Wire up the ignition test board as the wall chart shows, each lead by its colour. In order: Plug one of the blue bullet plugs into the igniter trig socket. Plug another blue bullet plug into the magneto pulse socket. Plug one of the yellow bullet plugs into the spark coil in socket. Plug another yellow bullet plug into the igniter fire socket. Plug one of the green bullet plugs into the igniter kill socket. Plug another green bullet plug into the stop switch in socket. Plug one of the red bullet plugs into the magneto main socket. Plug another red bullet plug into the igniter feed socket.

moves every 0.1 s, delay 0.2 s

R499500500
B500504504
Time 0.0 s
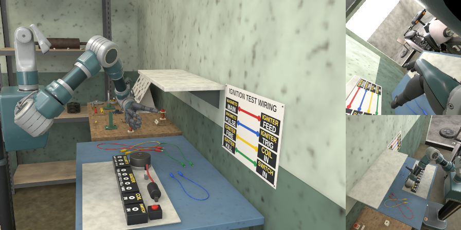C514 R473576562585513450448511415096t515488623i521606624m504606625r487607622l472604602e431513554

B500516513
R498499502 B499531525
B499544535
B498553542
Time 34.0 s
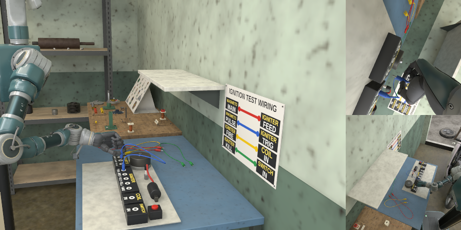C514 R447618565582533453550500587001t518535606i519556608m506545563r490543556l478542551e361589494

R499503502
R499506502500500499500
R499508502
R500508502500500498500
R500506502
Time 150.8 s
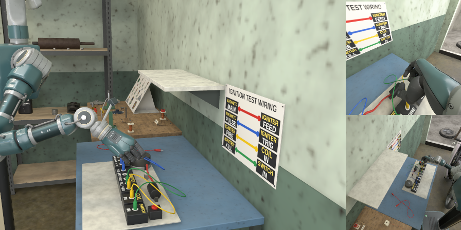C514 R470599513548577543569497427008t518531606i518564608m507543574r490540566l479539560e350586494

R500507554497492504500e522507503
R499508554498493504500e524509506
R499509554498493503500e524510508
R498510554497492503500e525511510
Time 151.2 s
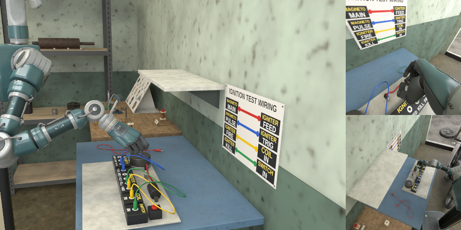C514 R469601536538582543577498436008t518531606i518564608m507543574r490540566l479539560e359589495

R497511553497492503500e526511512
R496511553498493503500e525512515
R496511553498493503500e525513519
R495512553498492502500e523513522
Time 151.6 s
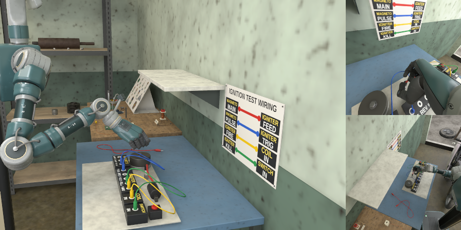C514 R467606558530585543583499444008t518531606i518564608m507543574r490540566l479539560e370594501

R495513553498492502500e521513524
R494514552498492502500e520513527
R494513552498492502500e518512529
R493514552498493502500e516512531
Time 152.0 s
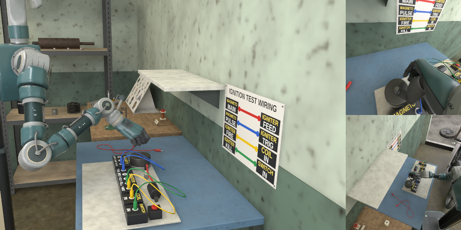C514 R463612584522587543589500455008t518531606i518564608m507543574r490540566l479539560e381602514

R493514552498493502500e515510532
R492514551498492501500e513509532
R492514551498492501500e511508532
R492515551497492501500
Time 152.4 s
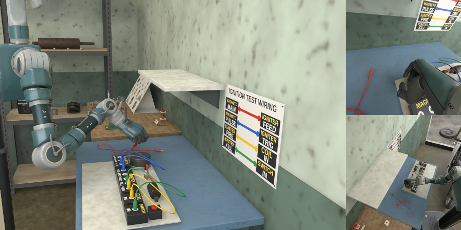C514 R459619605515589542594501465008t518531606i518564608m507543574r490540566l479539560e387607528

R492515551497491501500
R491516551498491501500
R491517550498491501500
R491517549497490501500e512499529
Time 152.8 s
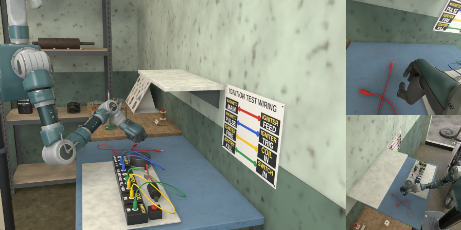C514 R456625624509591540597501475008t518531606i518564608m507543574r490540566l479539560e390609540

R491518545497490501500e521494521
R493518538497490501500e521493516
R495516525497491500500e513495510
R496513514498493500500
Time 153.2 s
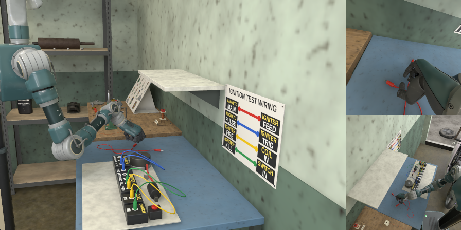C514 R451634646502593536600502491008t518531606i518564608m507543574r490540566l479539560e396607555

R497507506499496500500
R499502502
hold
hold
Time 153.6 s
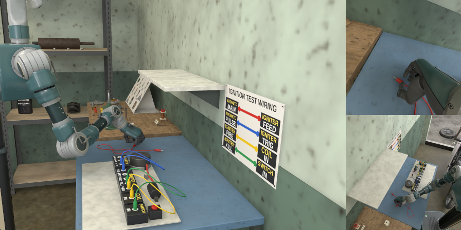C514 R450638650499594534600501498008t518531606i518564608m507543574r490540566l479539560e398607556

hold
hold
R498499500
R497499499
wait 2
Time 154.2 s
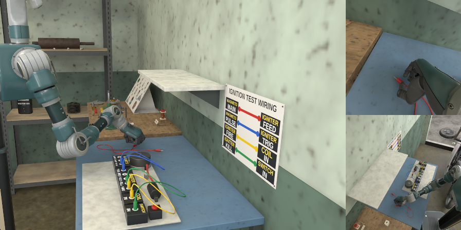C514 R449638650499594534600502498008t518531606i518564608m507543574r490540566l479539560e398607556

hold
R498505500
R498511500
R497512500
R498509500
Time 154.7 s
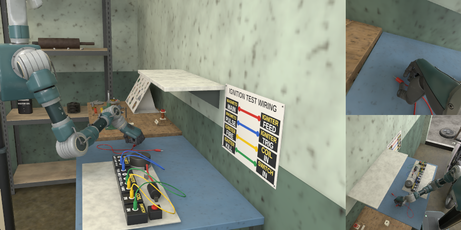C514 R449639649499594534600502498008t518531606i518564608m507543574r490540566l479539560e397607556

R499506500
R499503500
R499501500
Rt500503500i501497500
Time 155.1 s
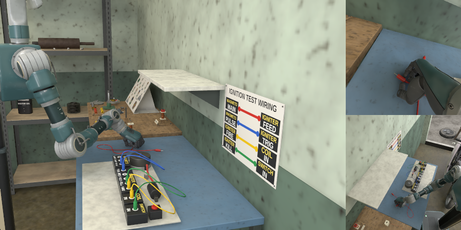C514 R449643649499594534600501498008t518531606i518563608m507543574r490540566l479539560e396607555

Rt500505500i501495500
hold
Ri500495500
R498501501t500499499i500498499r500500499
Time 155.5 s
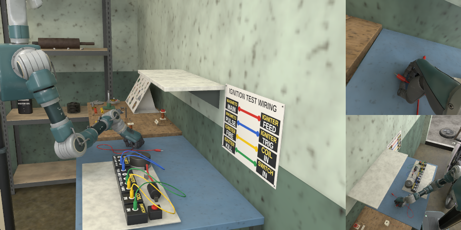C514 R449643649500594534600501498002t518534607i519560608m507543574r490540566l479539560e396607555

Rt501504497i501494497m500500497r500500497l500500498
Rt501509494i502491494
Rt501510495m500500497r500500497l500500497
Rt501509497i501492497m500500497r500500497
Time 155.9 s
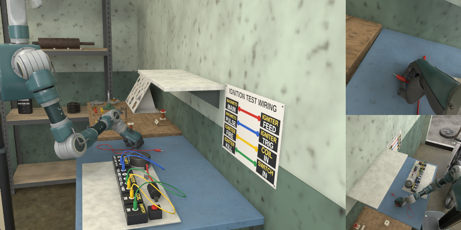C514 R449643649499594534600501498001t518535605i519558607m507543572r490540564l479539558e396608555

Rt500504499i500495499m500500497r500500497l501500498
Rt500503499i500496499m500500497r500500497l501501498
Rt501505498i501495498m500500497r500500497l501501498
Rt501506497i501494497m500500497l500500498
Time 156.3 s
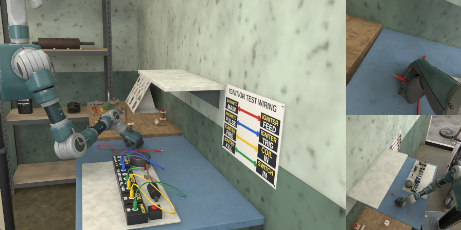C514 R449643649499594534600501498001t517535606i518558607m507543568r490540561l479540555e396608555

R499499499t502509496i502492496m500500497r500501498l500500498
R499492498500499499500t502514493i503488493l500500498
R498484495499498497500t502513493m500501498r499501498l500501498
R497483483496495494500t501507496i501493496m500501498r499501498
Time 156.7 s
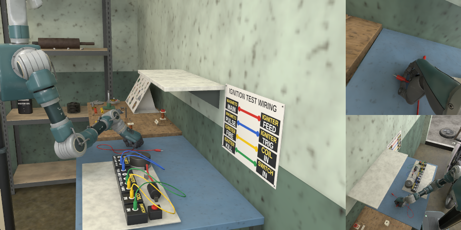C514 R449642649500594534600501498000t518536605i519557607m507543565r491541558l479540553e396607555

R494486470493492491500t501505497i501494497e505497467
R493489459491492489500m500501499r500501499l500501499e505494457
R493489455490492488500t501507497i501493497r500502499
R492489456488492488500t501509496i501492496
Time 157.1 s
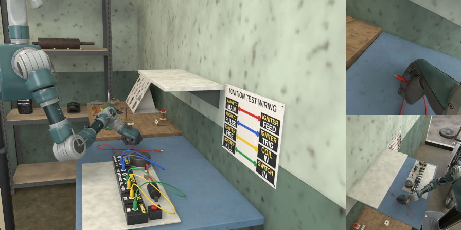C514 R448636637509596526599489508001t518535605i519557607m507545563r490541556l478541551e398606542

R492489459487492488500t501510495i502490495
R492489463487493489500t502512494i503489493
R492489465486495489500t502513493i503487492
R493489468485496490500t502515492i500486491
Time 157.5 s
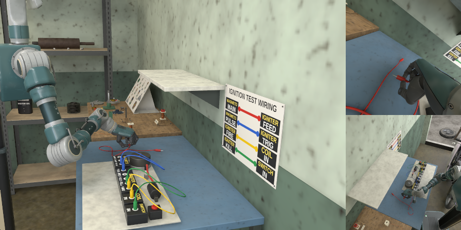C514 R447631618524596512594474523000t517536605i521557607m507545562r490543556l478542551e399601525

R493489471485496490500t503513494i497488493e506487478
R493489474484496491500t504512494i501489494
R493490477484496492500t503507497i499493496
R494490479484497492500t503505498i498495497
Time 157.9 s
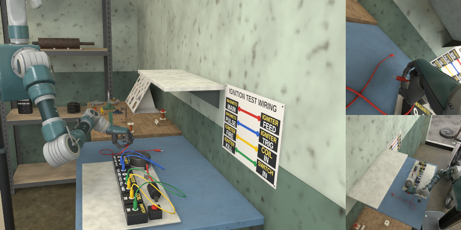C514 R445627606538593496588466534000t516536605i522556607m507545562r490543556l478542551e401597518

R494490481483497492500
R494491484482498493500t502506497i501494497
R495492485482498494500
R495493487483498495500
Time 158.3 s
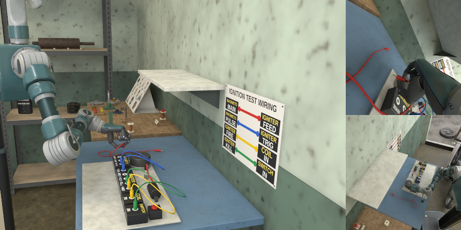C514 R444622595551582474581465548001t518535606i519557607m507545562r490543556l478542551e403594513

R495494488483498495500
R495495490482498495500
R495496492482498496500
R496496493482498497500
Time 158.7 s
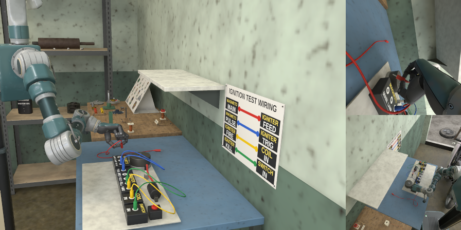C514 R443619589559568456576472558001t519535606i519557607m507545562r490543556l478542551e404593513

R496498494481498497500e494505504
R496500495481498497500e487508504
R496501496482498498500e486509504
R497502497484498499500e487508504
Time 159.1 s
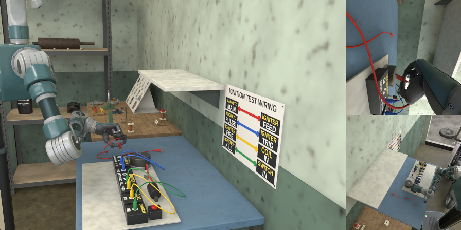C514 R442617585564550442573484567001t519535606i519557607m507545562r490543556l478542551e402596516

R498503498485498499500e487508504
R498503500488499499500e488507503
R498504500492499500500
R499502500496499500500
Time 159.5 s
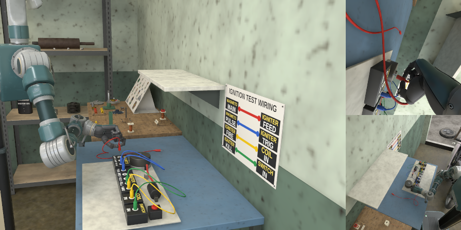C514 R442618584567535434571498570001t519535606i519557607m507545562r490543556l478542551e396599517

Rt500507497i501492496e497501499
hold
hold
R499502501499499502500
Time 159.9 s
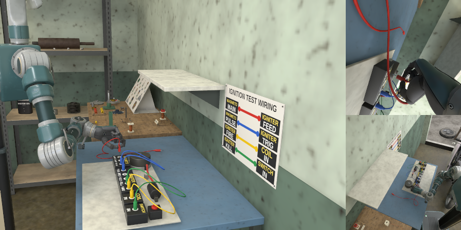C514 R442618584567533433570500571001t518535606i519557607m507545562r490543556l478542551e395600518

R499505501498499504500
R500507501498499504500
R499507501499499503500
R499505500499499502500
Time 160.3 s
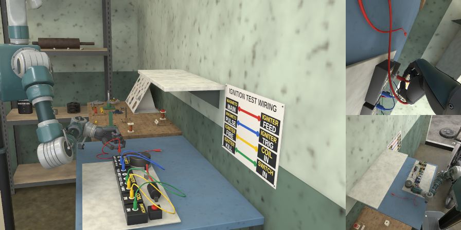C514 R442620584566534433569505572001t518535606i519557607m507545562r490543556l478542551e395600518

R499504500
hold
hold
hold
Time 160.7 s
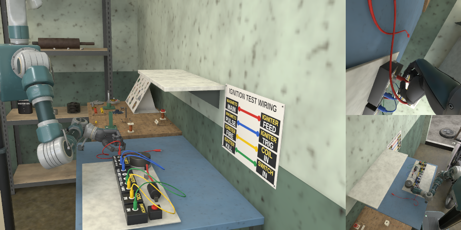C514 R442622584566534434569507572001t518535606i519557607m507545562r490543556l478542551e395600517

R498501500t501511495i502489494
R498503500t501513494i502488493
R498505499
R498506499t501515492i501484490
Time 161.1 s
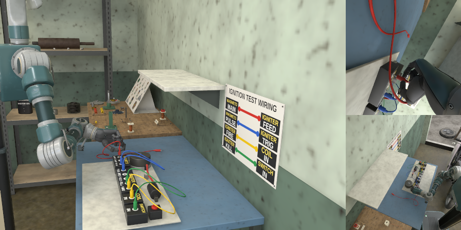C514 R442623584567535434569506572000t518536605i521557608m507545562r490543556l478542551e395600517

R497507499t502517490i501482488
R497507499t503520488i502480486
R497508498t504522486i504478484
R497509498t505524483i505476481
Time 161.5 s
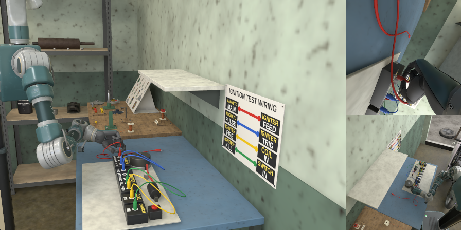C514 R442624584567535434569506572000t516537605i519557608m507545562r490543556l478542551e394600517

R497510498t506525482i506475480
R497510498
R497510498t505524483
R496512498
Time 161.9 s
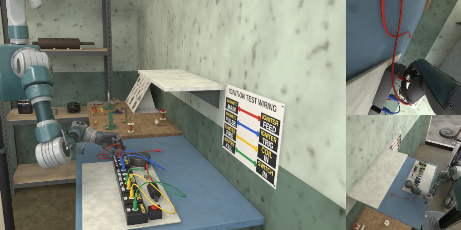C514 R442626584567535434569505572000t516538605i518558608m507545562r490543556l478542551e394600517

R496514498
R497515498
R497514498
hold
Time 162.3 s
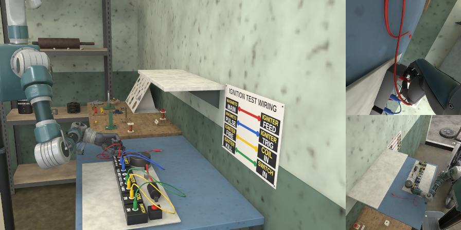C514 R441627584567535434569504572000t513539604i518559608m507545562r490543556l478542551e393600517

R497511498
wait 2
R497503498t504513493i503485492
R497497498t500499500i500499500
R498496498i500501500
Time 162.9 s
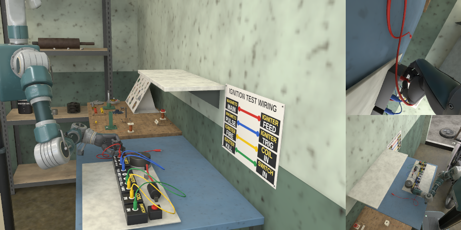C514 R441628584567535434569504572000t513539604i518559608m507545562r490543556l478542551e393600517

Rt499498500
R498498499499500499500t499498500i500500499
Rt499497500i500501499
Rt502495501i500503499m500499504r500499504l500499503
